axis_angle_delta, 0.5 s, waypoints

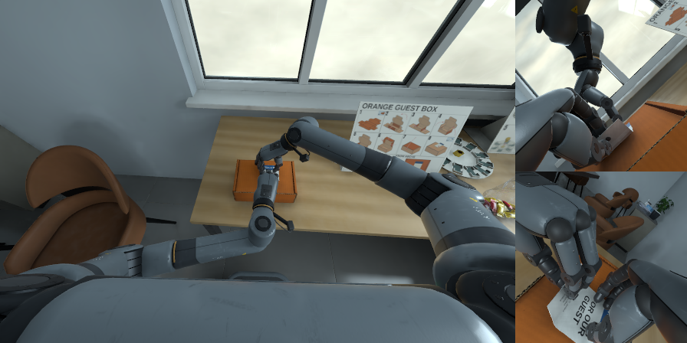R 529 -33 876, -4 1 -100, 1 100 1, 29, tips 17 24 124, 25 69 124, 6 69 124, -15 70 121. L 471 -34 891, 69 1 -72, -71 14 -69, 0, tips 17 -38 123, 24 -52 124, 6 -50 125, -14 -43 57. Base. Head 1 55. Camera 121 2 1434, 58 1 -81, 2 -100 0

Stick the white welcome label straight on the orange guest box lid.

right position: 0.0 -0.2 -0.9; rotation: -0.92 0.38 -0.11 0.5; gripper: 3.1; thumb: 0.0 0.0 0.0; index: 0.0 0.3 0.1; middle: 0.0 0.1 0.0; ring: 0.0 0.0 0.0
left position: 0.3 0.0 0.3; rotation: -0.03 0.14 -0.99 0.1; thumb: 0.1 -0.2 0.0; index: 0.0 0.2 0.0; middle: 0.0 0.2 -0.1; ring: 0.0 0.0 0.0
base: 0.0 0.0 0.0
